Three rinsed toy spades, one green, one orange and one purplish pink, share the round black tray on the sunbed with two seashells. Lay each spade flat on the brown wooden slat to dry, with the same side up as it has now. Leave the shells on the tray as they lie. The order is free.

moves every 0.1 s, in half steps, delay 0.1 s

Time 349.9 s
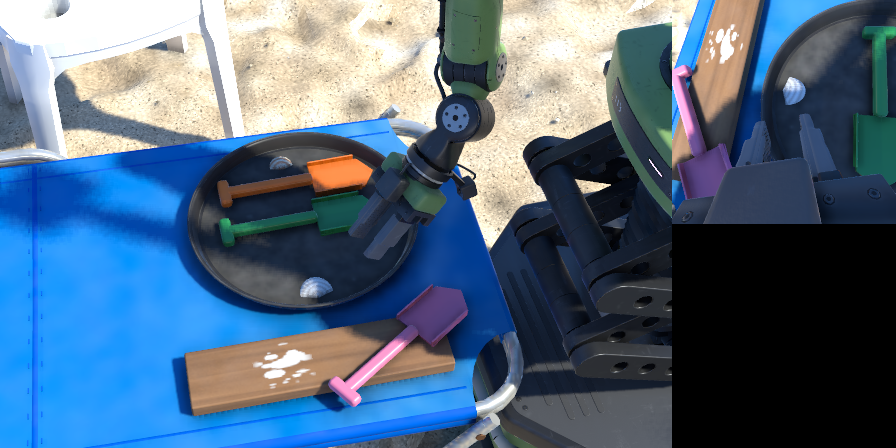C550 R507791491442576470455500589034e540686514

R453502601499530502500
R456502598502528501500
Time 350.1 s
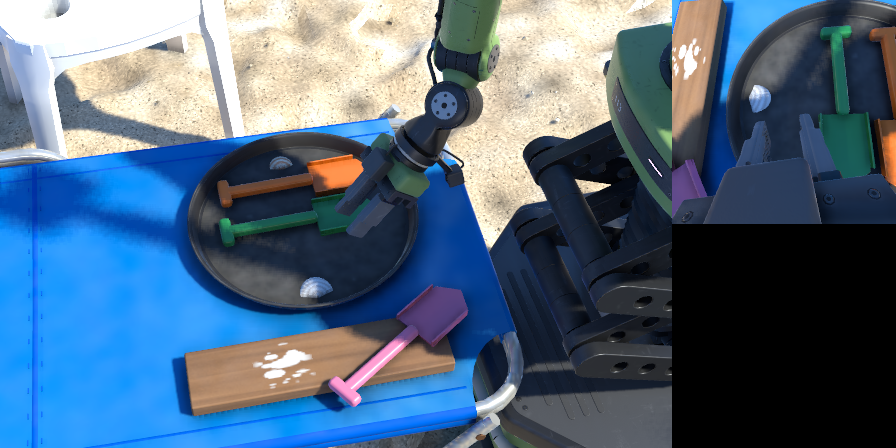C550 R503792500439576475463501593034e543686518

R466502576502520501500
R478500552502510501500
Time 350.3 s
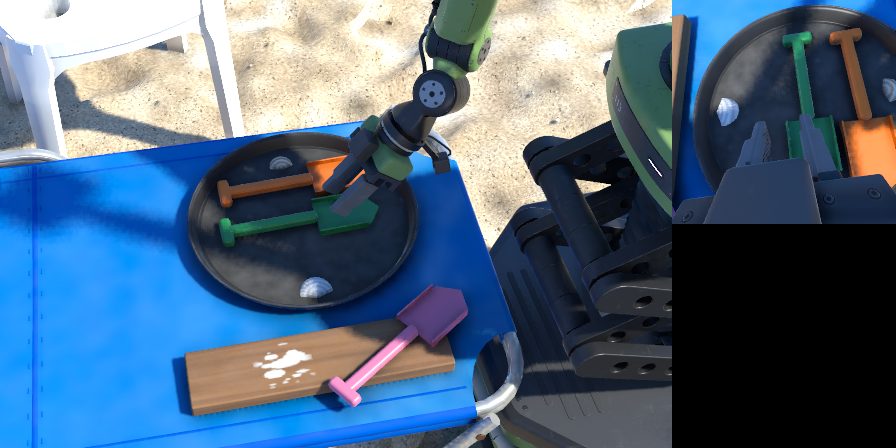C550 R496792513436575483475500597034e545686521

R490500528
hold
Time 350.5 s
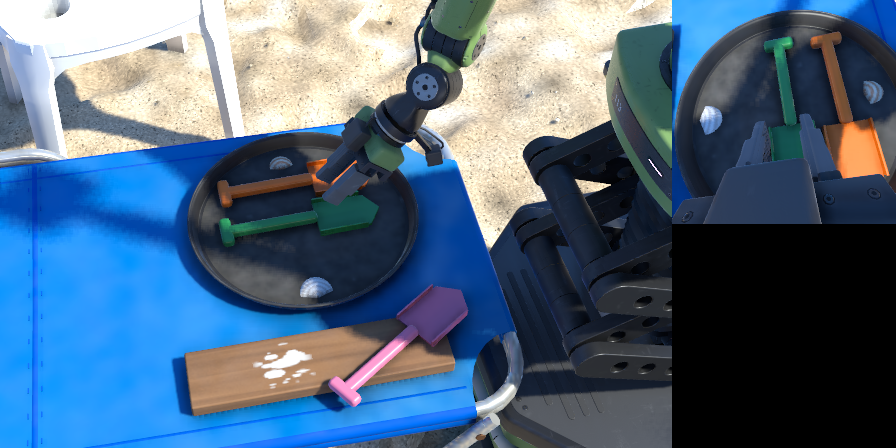C550 R494792517436575485477500597034e546687523

hold
hold
hold
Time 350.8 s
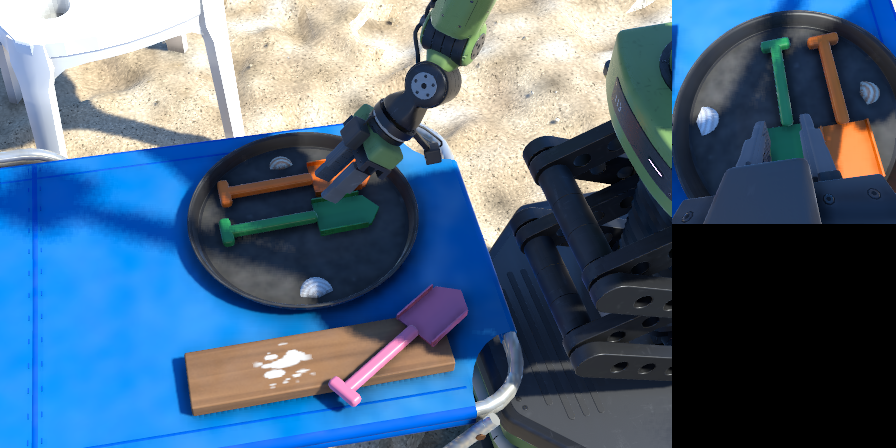C550 R494793518436575485477500597034e547688523

hold
R500496497
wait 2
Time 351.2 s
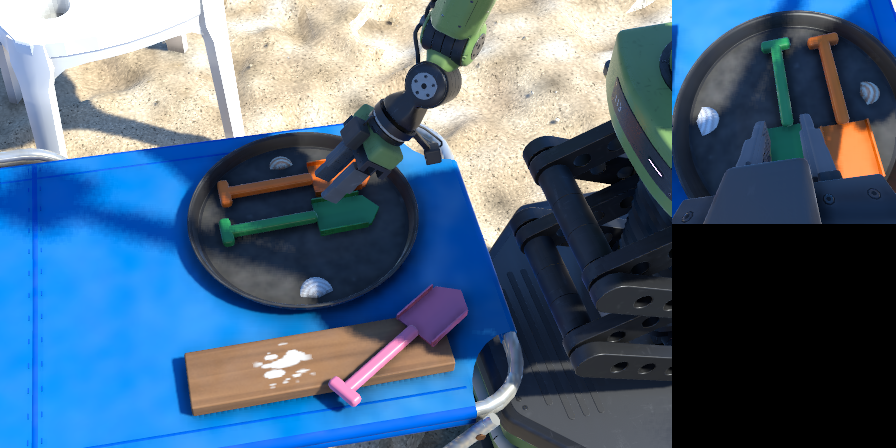C550 R494792517436575485477500597034e546688523

hold
R488518498
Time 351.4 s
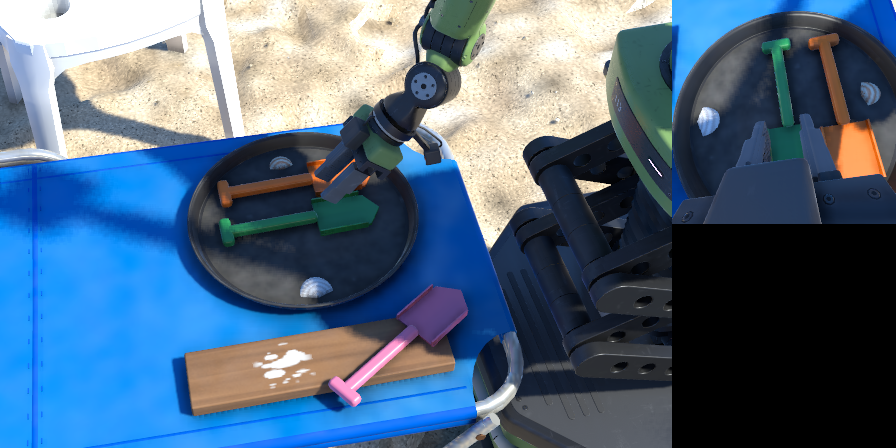C550 R494792517436575485477500597034e546687523

R477538497
R474552494498502499500
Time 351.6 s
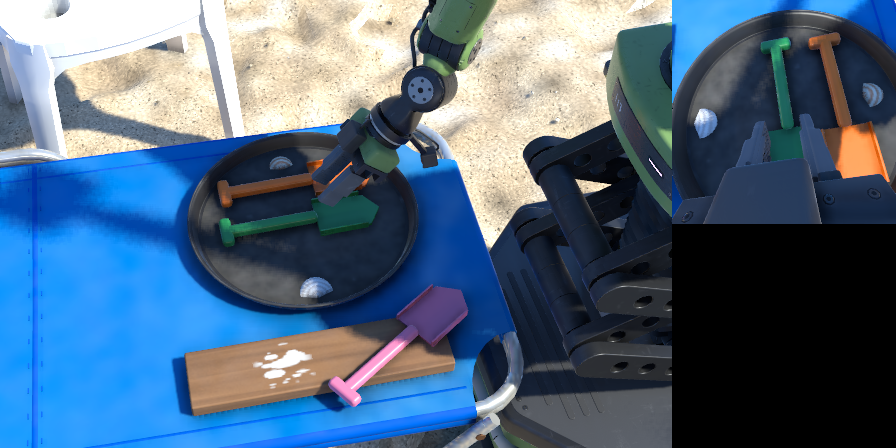C550 R492795517436575485477500597034e547689522

R474554494
R481542495500500500500
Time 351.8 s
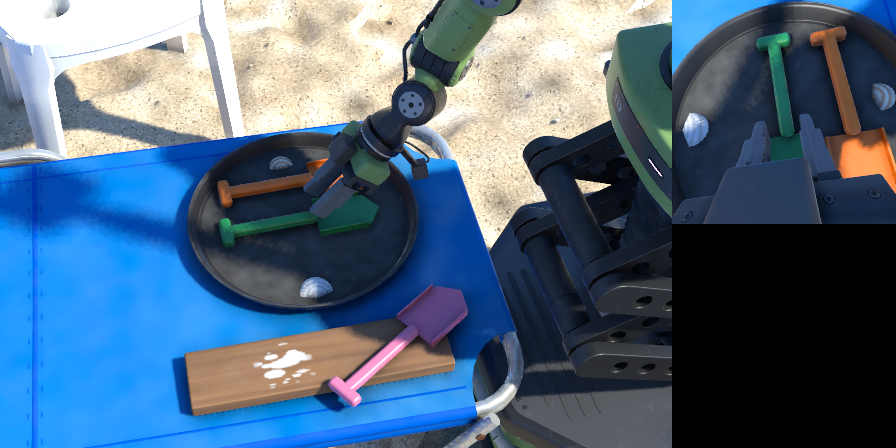C550 R489802516436575485478501597034e549696520

R490526497
R498512499
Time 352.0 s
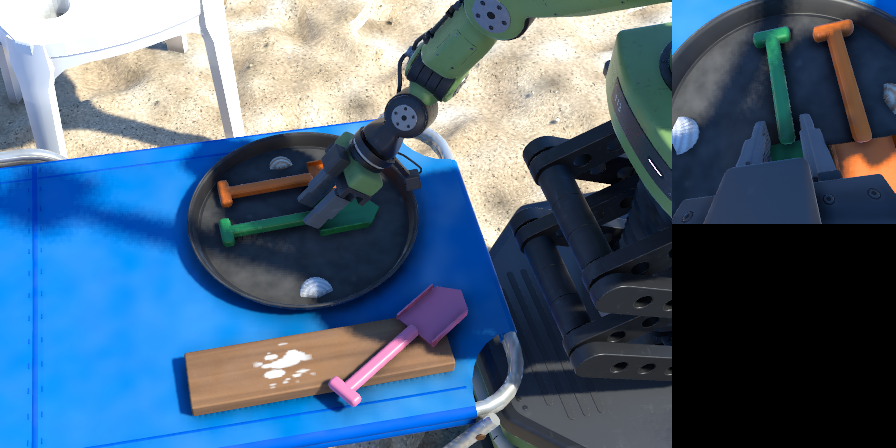C550 R487806516436575484477501597034e552704517

hold
hold
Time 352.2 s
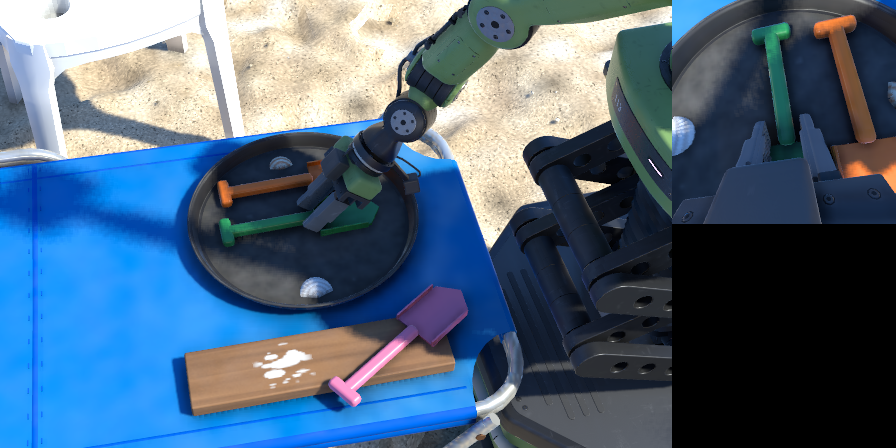C550 R487807516436575485477501597034e553706516

R500498500500500500466
hold
hold
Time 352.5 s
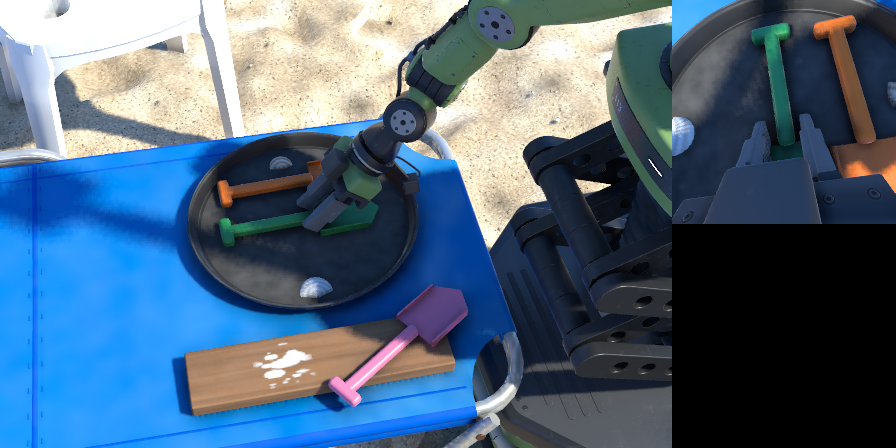C550 R487807516436575485477501597034e553707516

hold
hold
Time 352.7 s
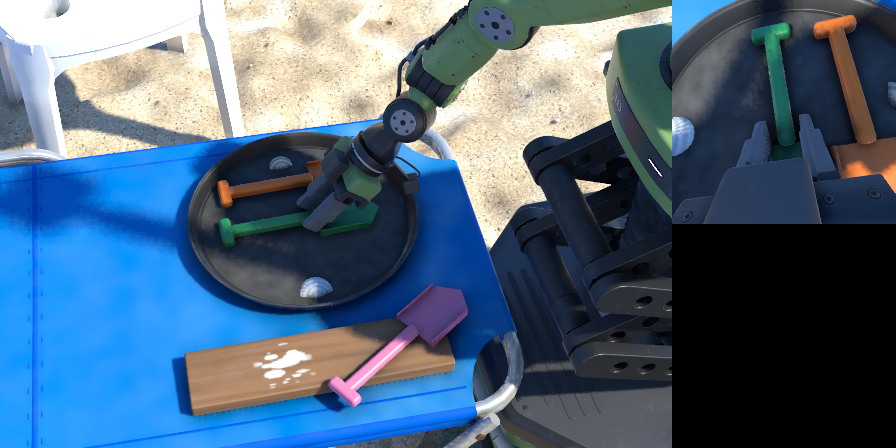C550 R487807516436575485477501597025e553707516

hold
hold
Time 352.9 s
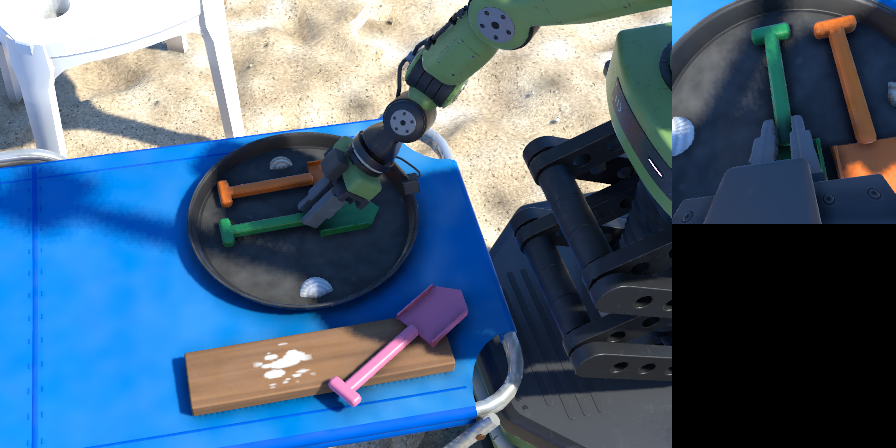C550 R487807516436575485477501597017e553707516

hold
R502476501
R501452498
